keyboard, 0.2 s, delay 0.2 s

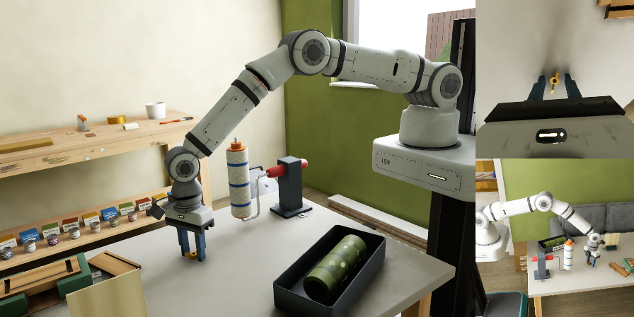R -141 453 740, 0 100 0, -83 0 55, 39. Base. Camera 467, -2 29 96, 100 8 0

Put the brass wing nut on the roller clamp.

> x39
